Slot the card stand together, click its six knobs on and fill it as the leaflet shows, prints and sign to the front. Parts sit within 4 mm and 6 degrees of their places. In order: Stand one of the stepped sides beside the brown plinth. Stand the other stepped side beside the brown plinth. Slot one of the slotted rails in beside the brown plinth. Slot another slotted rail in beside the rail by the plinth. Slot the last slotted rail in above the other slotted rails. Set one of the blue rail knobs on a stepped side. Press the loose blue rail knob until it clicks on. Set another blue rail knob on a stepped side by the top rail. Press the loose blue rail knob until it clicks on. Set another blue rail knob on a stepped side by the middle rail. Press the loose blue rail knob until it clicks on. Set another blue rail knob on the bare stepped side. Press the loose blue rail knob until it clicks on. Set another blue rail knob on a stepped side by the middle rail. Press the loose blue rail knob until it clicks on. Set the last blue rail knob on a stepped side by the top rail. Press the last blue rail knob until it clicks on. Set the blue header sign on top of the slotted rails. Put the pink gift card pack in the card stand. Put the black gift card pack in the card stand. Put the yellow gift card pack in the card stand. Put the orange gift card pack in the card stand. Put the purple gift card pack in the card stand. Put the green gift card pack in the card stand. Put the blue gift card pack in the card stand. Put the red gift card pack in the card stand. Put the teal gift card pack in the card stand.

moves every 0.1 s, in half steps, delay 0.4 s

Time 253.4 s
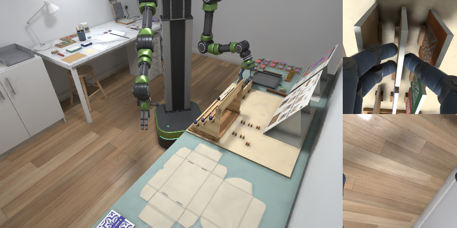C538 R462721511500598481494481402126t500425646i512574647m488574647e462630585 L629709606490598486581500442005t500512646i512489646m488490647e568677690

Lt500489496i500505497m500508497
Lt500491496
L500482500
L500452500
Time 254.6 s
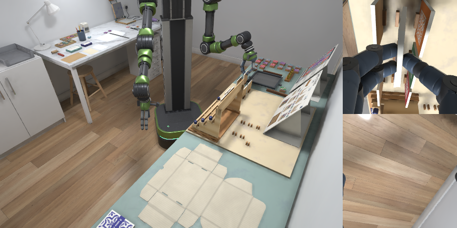C538 R462721511500598481494481402126t500425646i512574647m488574647e462630585 L629690605490598485581499442001t500510645i512491646m488492647e572677685

L471356464494500494500
L460370449485500487500
L442396428483500485500
L428426407
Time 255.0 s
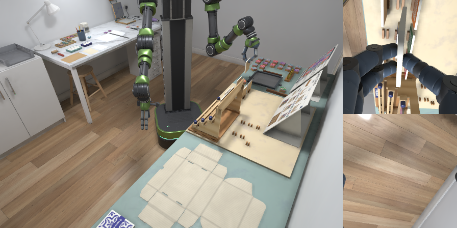C538 R462721511500598481494481402126t500425646i512574647m488574647e462631585 L627666603491598485581498442001t500510645i512491646m488492647e582676672

L417454390494500494500
L412470379
L410478377498500496500
L410480377496500494500
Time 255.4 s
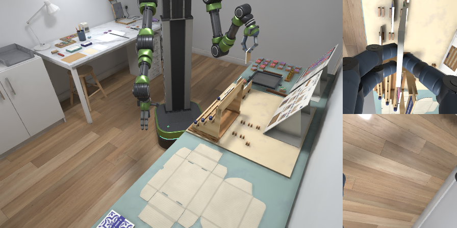C538 R462721511500598481494481402126t500425646i512574647m488574647e462631585 L621647594497598478581490442001t500510645i512491646m488492647e589671655

L410482377491500491500
L410482379489500491500
L408482379489500489500
L408482377489500489500
